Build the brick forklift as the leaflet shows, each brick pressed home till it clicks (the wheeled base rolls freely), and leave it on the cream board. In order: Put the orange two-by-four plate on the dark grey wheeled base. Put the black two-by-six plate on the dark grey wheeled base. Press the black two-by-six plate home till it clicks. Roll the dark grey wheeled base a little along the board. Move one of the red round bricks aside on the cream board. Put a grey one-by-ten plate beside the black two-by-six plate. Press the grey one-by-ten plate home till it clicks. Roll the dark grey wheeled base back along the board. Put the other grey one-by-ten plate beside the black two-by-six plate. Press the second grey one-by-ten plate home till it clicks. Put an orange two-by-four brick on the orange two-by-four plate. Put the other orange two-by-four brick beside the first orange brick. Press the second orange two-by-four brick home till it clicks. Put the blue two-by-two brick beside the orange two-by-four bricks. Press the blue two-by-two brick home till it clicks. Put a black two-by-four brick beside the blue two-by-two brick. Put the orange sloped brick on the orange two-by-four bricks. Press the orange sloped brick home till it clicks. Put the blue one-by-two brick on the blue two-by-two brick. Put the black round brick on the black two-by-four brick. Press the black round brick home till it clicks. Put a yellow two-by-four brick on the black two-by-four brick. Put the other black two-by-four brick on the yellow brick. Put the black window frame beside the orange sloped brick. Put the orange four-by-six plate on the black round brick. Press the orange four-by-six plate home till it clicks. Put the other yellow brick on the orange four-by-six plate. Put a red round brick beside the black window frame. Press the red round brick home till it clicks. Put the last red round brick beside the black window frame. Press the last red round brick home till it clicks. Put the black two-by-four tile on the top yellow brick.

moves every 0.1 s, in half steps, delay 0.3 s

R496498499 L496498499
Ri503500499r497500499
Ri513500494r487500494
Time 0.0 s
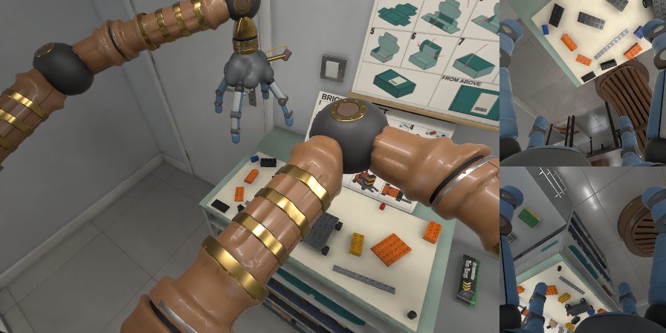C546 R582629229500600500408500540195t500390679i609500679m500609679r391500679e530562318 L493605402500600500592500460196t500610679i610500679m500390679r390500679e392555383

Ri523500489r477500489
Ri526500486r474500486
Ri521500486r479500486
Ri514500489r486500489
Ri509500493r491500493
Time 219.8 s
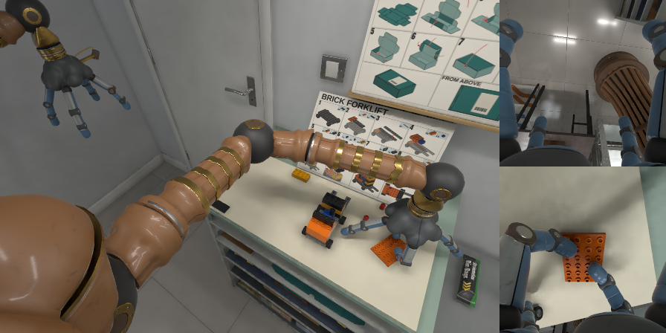C546 R592684336500600500473500404029t500475662i646500657m500524663r354500658e494603367 L364606421500600500596500528196t500610679i610500679m500390679r390500679e298555341

Rt500502501m500498501
Rt500504501m500496501
Rm500495500
Rm500500499
Rt500502498i498500502m500497497r502500502
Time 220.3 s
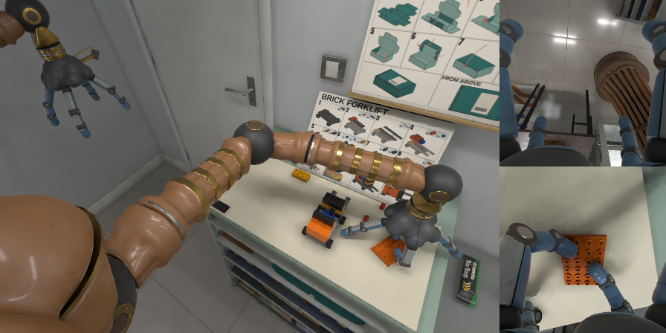C546 R592684335500600500473500404025t500478663i646500657m500523663r354500658e494603367 L363606421500600500596500528196t500610679i610500679m500390679r390500679e298555341

Ri496500504m500496497r506500505
Ri494500505r507500506
Ri492500506m500496498r508500506
Ri492500506r508500506
hold
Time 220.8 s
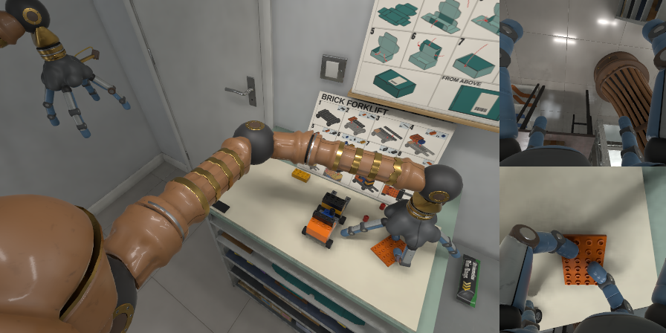C546 R592684336500600500473500404025t500478663i643500660m500523663r358500661e494603367 L364606421500600500596500528196t500610679i610500679m500390679r390500679e298555341

Ri495500504r504500503
R499498498
R499488498
R499474498
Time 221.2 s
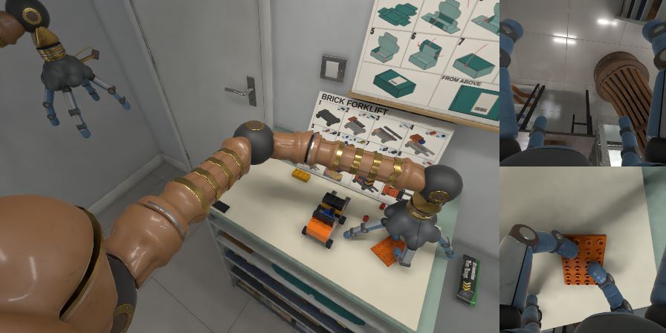C546 R592684336500600500473500404025t500478663i635500666m500523663r366500667e494603367 L364606421500600500596500528196t500610679i610500679m500390679r390500679e298555341

R499448498
R499424498e501470504
R499402498e505460504
R496392499
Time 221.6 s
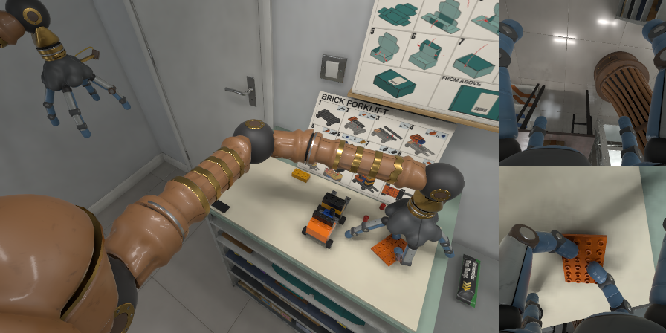C546 R592681336500600500473500404025t500478663i632500668m500523663r368500668e493600367 L364606421500600500596500528196t500610679i610500679m500390679r390500679e298555341

R484400506499496502500
R468418516499492502500
R438446534500484500500
R406472550499474502500
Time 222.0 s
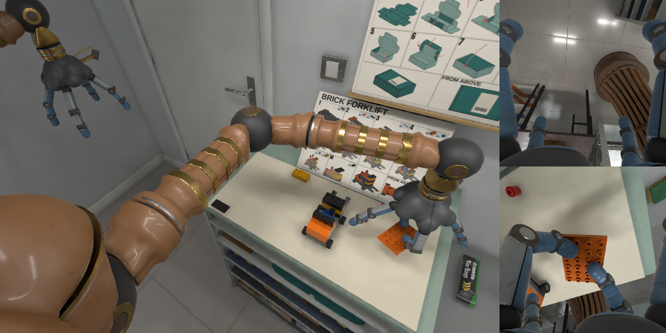C546 R592659336501600500473500404025t500478663i632500668m500523663r368500668e492590369 L364606421500600500596500528196t500610679i610500679m500390679r390500679e298555341

R389488559499470502500
R388494563500470500500e384514535
R393498558499470502500
R404502551499472502500
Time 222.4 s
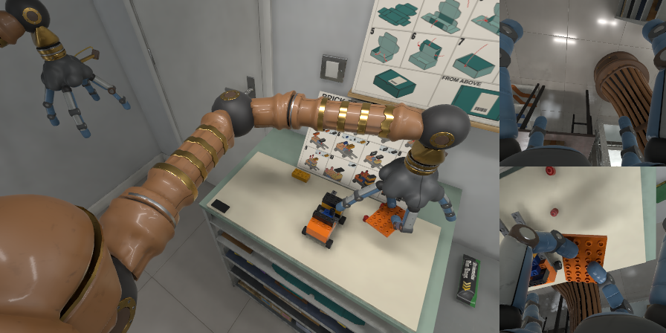C546 R573649347501600501491501400025t500478663i632500668m500523663r368500668e474586377 L363606421500600500596500528196t500610679i610500679m500390679r390500679e298555341

R426508539499480502500
R447512526499486502500
R473518513
R491522504
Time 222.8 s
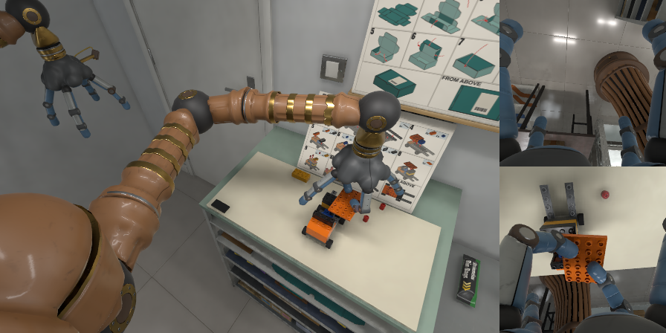C546 R554649358501600501510500400025t500478663i632500668m500523663r368500668e451588382 L363606421500600500596500528196t500610679i610500679m500390679r390500679e298555341

R499514498
hold
hold
hold
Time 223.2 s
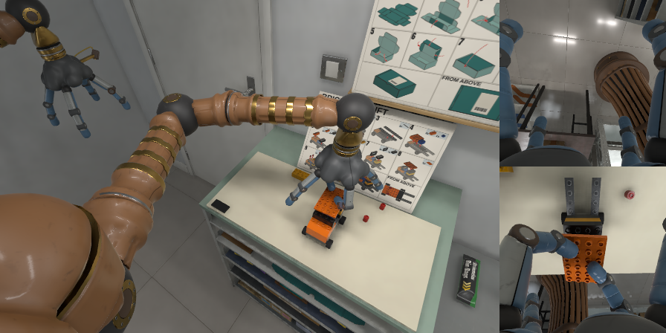C546 R549654361500600500514500401025t500478663i632500668m500523663r368500668e448590382 L364606421500600500596500528196t500610679i610500679m500390679r390500679e298555341

R499506498499500504500
R501516498498500506500
R501514498
R501506498
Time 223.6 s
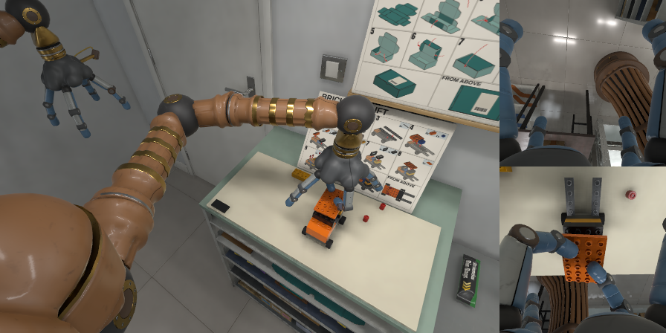C546 R549654361499600500514500401025t500478663i632500668m500523663r368500668e448590382 L363606421500600500596500528196t500610679i610500679m500390679r390500679e298555341

R499500498
hold
hold
hold
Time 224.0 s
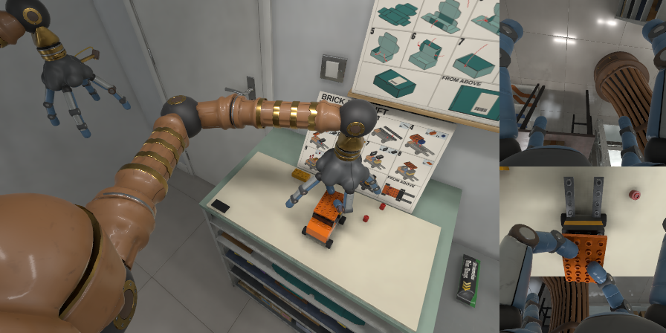C546 R549657361498600499514500401025t500478663i632500668m500523663r368500668e449591382 L364606421500600500596500528196t500610679i610500679m500390679r390500679e298555341

R501504498
R501508498
R499508498
R497504497
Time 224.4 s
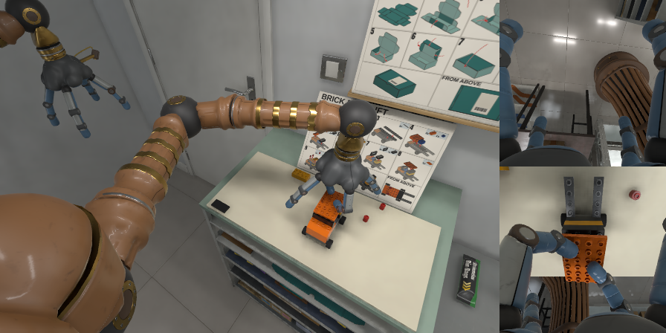C546 R549657361498600499514500401025t500478663i632500668m500523663r368500668e449591382 L364606421500600500596500528196t500610679i610500679m500390679r390500679e298555341

R497502497
R499502498
R501502498
hold
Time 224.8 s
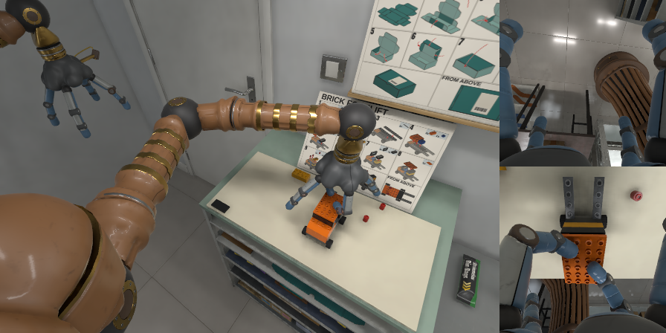C546 R549659361498600499514500401025t500478663i632500668m500523663r368500668e449592382 L364606421500600500596500528196t500610679i610500679m500390679r390500679e298555341

hold
hold
hold
R499498496m500498499r501500500
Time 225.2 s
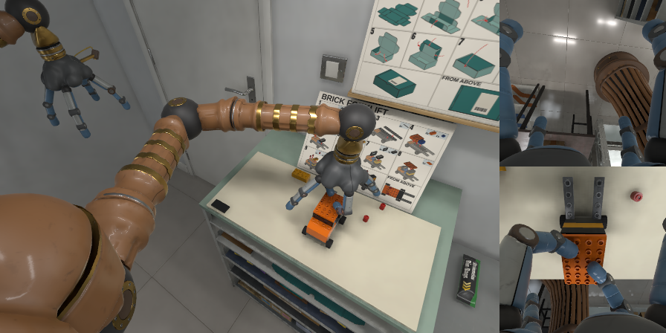C546 R549659361498600499514500401025t500478663i632500668m500523663r368500668e449592382 L363606421500600500596500528196t500610679i610500679m500390679r390500679e298555341

Rt500501500m500499500r501500500
Rt500499500m500501500r499500500
Rt500498500m500502500r499500500
R499498498
hold
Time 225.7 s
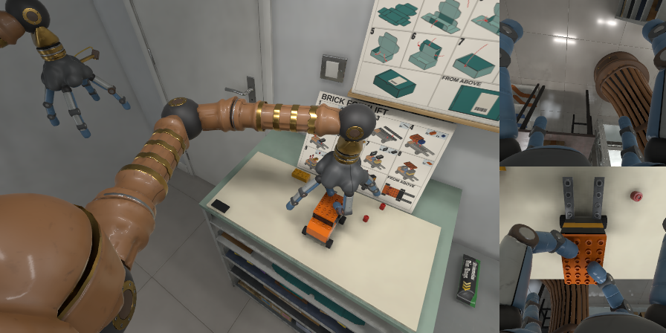C546 R549659361498600499514500401025t500478663i632500668m500523663r369500668e449592382 L364606421500600500596500528196t500610679i610500679m500390679r390500679e298555341

hold
hold
R499488498t500499500m500501500
R497480497500504500500t500502500i514500489m500498500r486500489
R497478495500516500500t500505500m500495500
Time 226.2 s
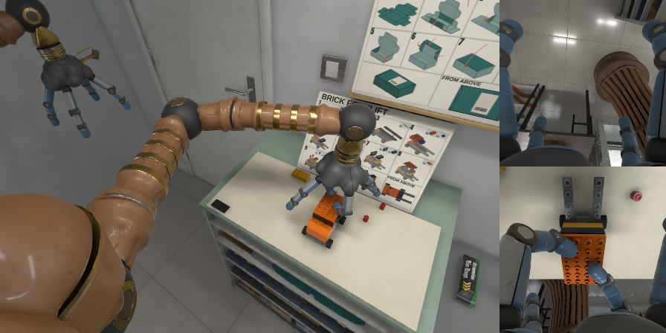C546 R549659361498600499514500401028t500476663i632500668m500524663r368500668e449592382 L364606421500600500596500528196t500610679i610500679m500390679r390500679e298555341

R497480495500530500500
R495486494500542500500t500505500m500495500
R495492494501552498500t500501500m500499500r499500499
R495496494501558498500t500502499i497500503m500497498r502500502e492508500
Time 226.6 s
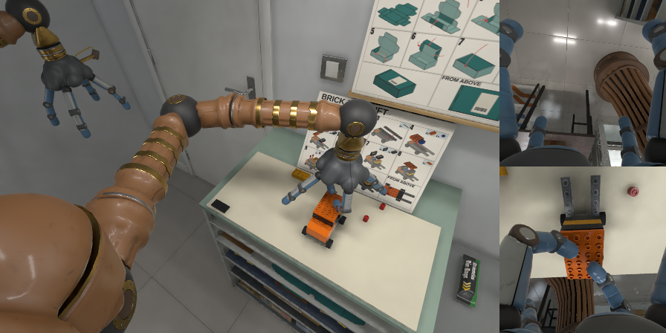C546 R549655360498600500502500400021t500480663i645500659m500521663r355500659e449590382 L364606421500600500596500528196t500610679i610500679m500390679r390500679e298555341

R496498493501558498500t500502500i500500499m500498500r500500499
R496502493499550498500t500501499i499500501m500498499r501500501
R495504494499540498500t500501499i497500502m500498499r503500502
R497504497500526500500t500501501i503500497m500499501r497500497
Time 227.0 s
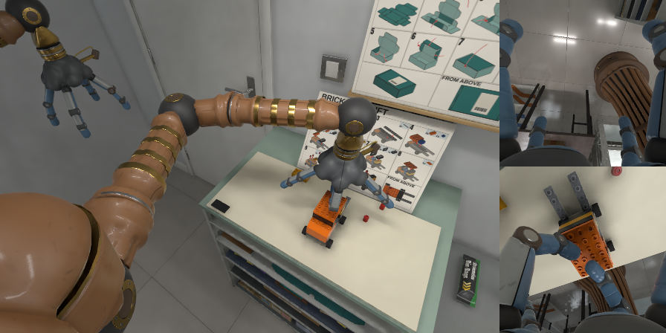C546 R548655360499600501460500408015t500483662i645500659m500517662r355500658e448590382 L364605421500600500596500528196t500610679i610500679m500390679r390500679e298555341

R497504497500514500500t500501500i503500497m500498499r497500498
R499502498500506500500i502500498r498500499
R499498498t500500501i505500496m500500501r496500496
Rt500500501
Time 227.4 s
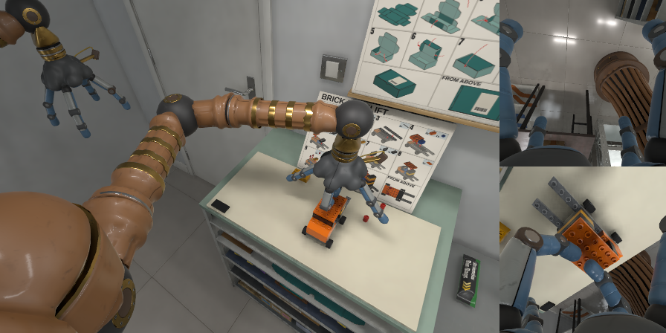C546 R548656359500600500440500420012t500484663i641500662m500516662r358500661e447590382 L364606421500600500596500528196t500610679i610500679m500390679r390500679e298555341

Ri508500493r497500497
R499498498i504500496r495500496
R499504498
R499510496r497500497
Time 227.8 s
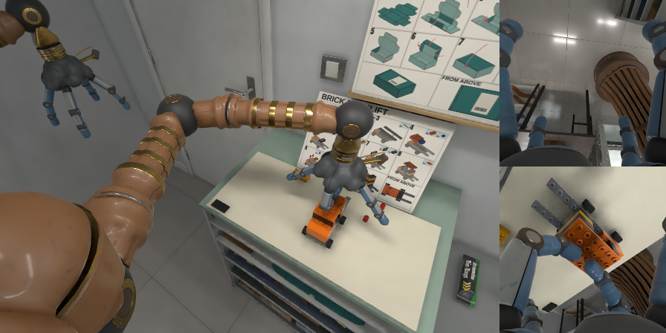C546 R548656359500600500440500420012t500484663i644500660m500516663r358500661e447590382 L364606421500600500596500528196t500610679i610500679m500390679r390500679e298555341

R499510496
R499510498
R499510498
R499510498
